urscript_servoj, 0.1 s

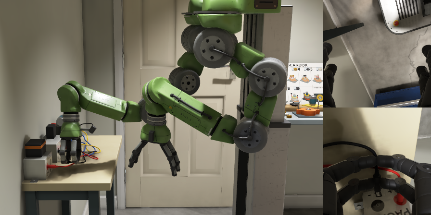R joints -14 20 19 74 141 139 58, 551 -21 35, 0 23 -97, 4 97 23, 0, tips 18 -7 132, 18 5 132, -18 10 131, -18 -11 131. L joints -21 -62 63 116 124 148 121, 256 113 76, 4 -9 -100, -93 35 -7, 126, tips 18 74 147, 18 -74 147, -18 -74 147, -18 74 147. Torso joints 661. Base. Camera 282 1348 550, -4 -97 -22, -100 4 1
servoj([-0.2443, 0.3418, 0.3232, 1.2908, 2.4578, 2.4217, 1.0139]) # right
rq_move(255) # right
set_thumb([0.018, -0.007, 0.132]) # right
set_index([0.018, 0.005, 0.132]) # right
set_middle([-0.018, 0.010, 0.131]) # right
set_ring([-0.018, -0.011, 0.131]) # right
servoj([-0.3592, -1.0902, 1.0951, 2.0316, 2.1656, 2.5847, 2.1186]) # left
rq_move(0) # left
set_thumb([0.018, 0.074, 0.147]) # left
set_index([0.018, -0.074, 0.147]) # left
set_middle([-0.018, -0.074, 0.147]) # left
set_ring([-0.018, 0.074, 0.147]) # left
set_torso([0.661])
set_base([0.000, 0.000, 0.0000])

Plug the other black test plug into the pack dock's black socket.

servoj([-0.2402, 0.3566, 0.3185, 1.2731, 2.4614, 2.4237, 1.0052]) # right
set_thumb([0.018, 0.014, 0.114]) # right
set_index([0.018, -0.025, 0.104]) # right
set_middle([-0.018, -0.018, 0.107]) # right
set_ring([-0.018, 0.017, 0.108]) # right
servoj([-0.3585, -1.0895, 1.0957, 2.0303, 2.1657, 2.5849, 2.1179]) # left
set_base([0.000, 0.000, 0.0003])
